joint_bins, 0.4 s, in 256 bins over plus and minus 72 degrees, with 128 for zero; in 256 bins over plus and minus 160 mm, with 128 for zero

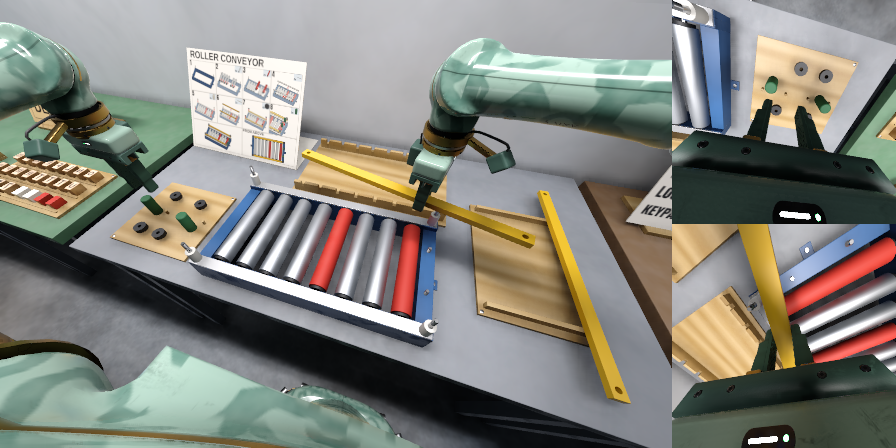R joints 115 15 -102 85 135 -102 26, 527 -47 148, 0 -3 -100, -96 29 0, 21. L joints 88 92 -69 105 133 -120 55, 396 516 155, -1 0 -100, 1 100 0, 33. Torso joints 250. Base. Head 17 52. Camera 176 23 469, 59 18 -79, 30 -95 0

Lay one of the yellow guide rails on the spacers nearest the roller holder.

122 104 134 101 130 120 108 0 128 128 128 128 128 128 128 76 128 128 128 128 128 128
